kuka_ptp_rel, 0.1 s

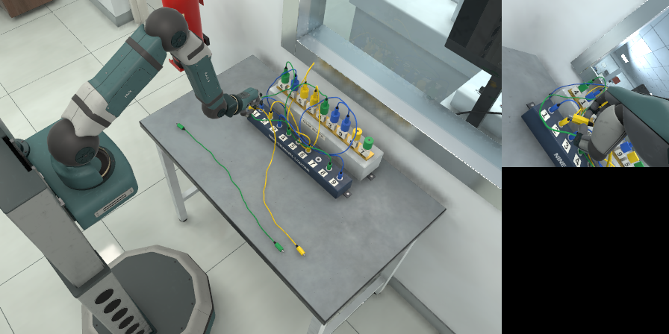R joints 1 56 113 -46 -11, 644 -4 950, 35 -13 -93, 93 14 33, 3, tips 18 34 106, 19 58 107, 7 45 63. Torso joints 805. Base. Camera -70 -766 2125, 38 42 -82, 73 -68 -1

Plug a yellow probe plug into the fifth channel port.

PTP_REL {A1 0.92, A2 -0.16, A3 -0.52, A4 0.36, A5 -4.33}
GRIP(0.0)
